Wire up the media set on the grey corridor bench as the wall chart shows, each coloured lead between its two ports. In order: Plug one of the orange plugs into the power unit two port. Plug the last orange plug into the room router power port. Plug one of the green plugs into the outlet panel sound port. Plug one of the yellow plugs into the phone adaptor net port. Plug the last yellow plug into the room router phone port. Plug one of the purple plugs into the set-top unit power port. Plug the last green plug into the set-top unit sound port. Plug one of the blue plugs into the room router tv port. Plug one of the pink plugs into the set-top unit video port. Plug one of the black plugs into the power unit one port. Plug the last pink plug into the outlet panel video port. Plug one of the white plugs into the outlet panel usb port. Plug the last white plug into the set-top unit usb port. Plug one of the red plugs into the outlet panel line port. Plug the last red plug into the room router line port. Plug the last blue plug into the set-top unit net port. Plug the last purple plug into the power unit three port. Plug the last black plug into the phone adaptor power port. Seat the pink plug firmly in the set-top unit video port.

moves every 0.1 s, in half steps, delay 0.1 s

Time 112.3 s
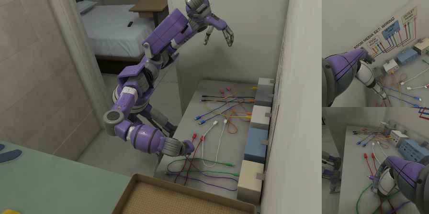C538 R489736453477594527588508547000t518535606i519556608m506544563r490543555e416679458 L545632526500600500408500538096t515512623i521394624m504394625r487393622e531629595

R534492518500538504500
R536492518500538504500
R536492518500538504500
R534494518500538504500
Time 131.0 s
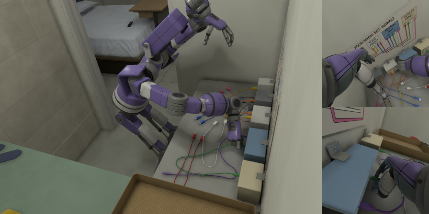C538 R563742457529595485456500410000t516536606i521556608m507545563r490543556e490675474 L545632526500600500408500538096t515512623i521394624m504394625r487393622e531629595

R517500499t504517490i501483488
R519500499
hold
Rt506516491
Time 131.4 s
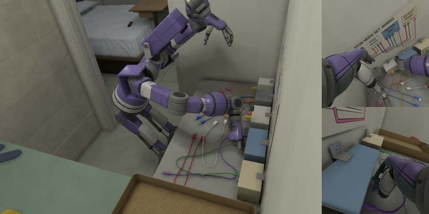C538 R564742457529594485456500410000t515537605i518557608m507545563r490543556e492675475 L545632526500600500408500538096t515512623i521394624m504394625r487393622e531629595

hold
hold
R502500499
R498500496
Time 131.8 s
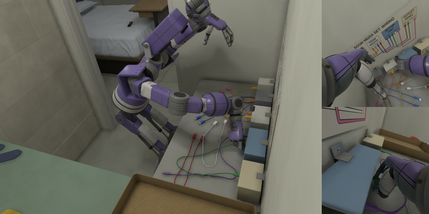C538 R564742457529594485456500410000t515536606i518556608m507545563r490543556e491675474 L545632526500600500408500538096t515512623i521394624m504394625r487393622e531629595

hold
R499500498
hold
hold
hold
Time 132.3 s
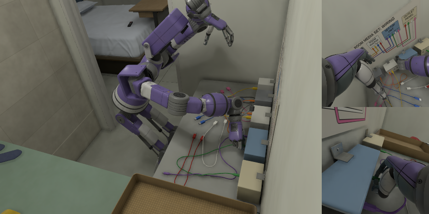C538 R564742457529594485456500410000t516536606i519556608m507545563r490543556e491675474 L545632526500600500408500538096t515512623i521394624m504394625r487393622e531629595

hold
R497500499
R496500500
R497500499
R499500498t503513493i503487492
R501500497t501505498i501495498
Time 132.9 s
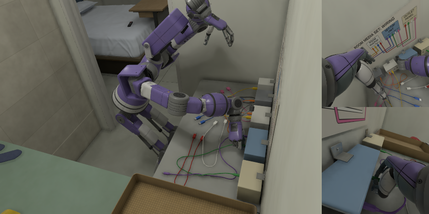C538 R564742457529594485456500410000t516536606i519556608m507545563r490543556e491675474 L546632526500600500408500538096t515512623i521394624m504394625r487393622e531629595

Rt500499500i500501500
Rt500499500
R500500500t501498500i500502500
Rt501497501i500502500
Rt501494500i499507500m500500502r500499501
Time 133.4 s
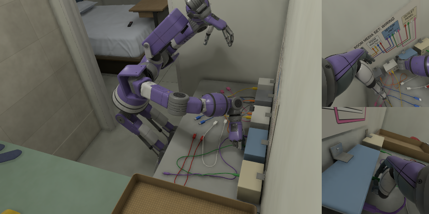C538 R564742457529594485456500410003t516534606i518558609m507545563r490543556e491675474 L545632526500600500408500538096t515512623i521394624m504394625r487393622e531629595

Rt501493501i499508499m500499505r500498505
Rt501496499i499506499m500500506r500499505
Rt501500500m500500506r500499505
Rm500500506r500499505
